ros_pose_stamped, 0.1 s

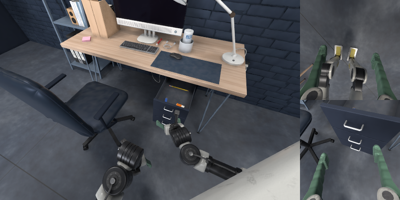R 539 -284 265, 68 -18 -71, -26 -97 0, 124. L 352 -11 277, -1 0 -100, 0 -100 0, 124. Camera 208 -28 990, 58 -23 -78, -36 -93 0
right_pose: {position: {x: 0.5393, y: -0.2838, z: 0.2653}, orientation: {x: 0.918, y: -0.122, z: 0.374, w: 0.049}}
right_gripper: {position: 0.1240}
left_pose: {position: {x: 0.3524, y: -0.0113, z: 0.2770}, orientation: {x: -1.000, y: 0.000, z: 0.004, w: 0.001}}
left_gripper: {position: 0.1240}

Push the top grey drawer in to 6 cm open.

right_pose: {position: {x: 0.5406, y: -0.2831, z: 0.2492}, orientation: {x: 0.916, y: -0.121, z: 0.378, w: 0.050}}
left_pose: {position: {x: 0.3532, y: -0.0116, z: 0.2610}, orientation: {x: -1.000, y: 0.000, z: 0.000, w: 0.000}}
